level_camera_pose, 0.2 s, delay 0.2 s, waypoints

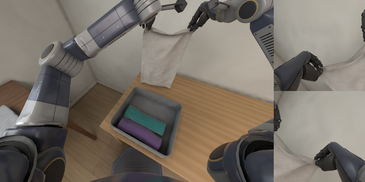R 271 158 525, -13 85 52, -4 -53 85, 0, tips 14 40 125, 25 51 126, 4 52 126, -13 47 122, -28 49 110. L 60 158 523, 11 84 53, -2 53 -85, 0, tips 15 -44 122, 22 -59 125, 4 -57 125, -12 -53 121, -27 -54 109. Base. Head 0 52. Camera 1427, 0 79 62, 100 0 0
R568540381487585552496447585000t500500500i500500500m500500500r500500500l500500500 L515539381511584553498553415000t500500500i500500500m500500500r500500500l500500500 B500500500 E500500

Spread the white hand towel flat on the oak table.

R567526379489582557500443582000t504530486i494484492m501491495 L514526379511584553499553415000t503480490i499516494m500507497r500501500 E501500
